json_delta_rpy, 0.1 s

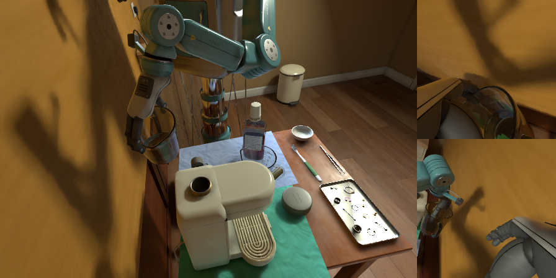R 343 56 569, 0 0 -100, 100 0 0, 96, tips 15 -12 123, 21 106 124, 4 106 125. L 548 230 327, -21 -22 -95, -95 -17 25, 96, tips 14 8 123, 22 -115 117, 4 -113 122. Camera 790 607 632, -58 -49 -65, -58 81 -9

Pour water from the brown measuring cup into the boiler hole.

{"left": {"position": {"x": 6.5, "y": 3.4, "z": 4.9}, "rotation": {"roll": -0.5, "pitch": 0.9, "yaw": 3.4}, "grip": 0.96}}
